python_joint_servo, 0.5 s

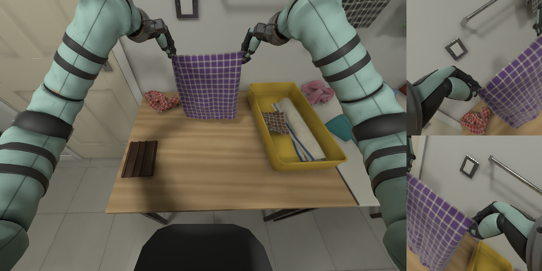R joints 72 46 -27 98 83 -97 77, 611 -125 322, 16 29 -94, 97 11 20, 0, tips 13 37 103, 18 43 105, 4 44 104. L joints 74 39 -25 96 80 -103 79, 611 96 329, 16 -28 -94, -97 12 -20, 0, tips 13 -45 101, 19 -45 106, 3 -43 104. Torso joints 234. Base. Head 0 46. Camera 145 0 549, 59 0 -81, 0 -100 0
right.servo_j([1.260, 0.795, -0.471, 1.705, 1.442, -1.700, 1.340])
right.gripper.move(0.000)
right.move_thumb(0.013, 0.037, 0.103)
right.move_index(0.018, 0.043, 0.105)
right.move_middle(0.004, 0.044, 0.104)
left.servo_j([1.284, 0.679, -0.433, 1.681, 1.400, -1.802, 1.378])
left.gripper.move(0.000)
left.move_thumb(0.013, -0.045, 0.101)
left.move_index(0.019, -0.045, 0.106)
left.move_middle(0.003, -0.043, 0.104)
torso.move(0.234)
base.move(0.000, 0.000, 0.000)
head.move(-0.001, 0.799)

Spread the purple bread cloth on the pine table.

right.servo_j([1.249, 0.767, -0.472, 1.657, 1.368, -1.639, 1.281])
right.move_thumb(0.017, 0.065, 0.086)
right.move_index(0.016, 0.022, 0.093)
right.move_middle(0.005, 0.035, 0.099)
left.servo_j([1.277, 0.651, -0.438, 1.626, 1.319, -1.735, 1.318])
left.move_thumb(0.017, -0.066, 0.086)
left.move_index(0.016, -0.023, 0.093)
left.move_middle(0.004, -0.036, 0.100)
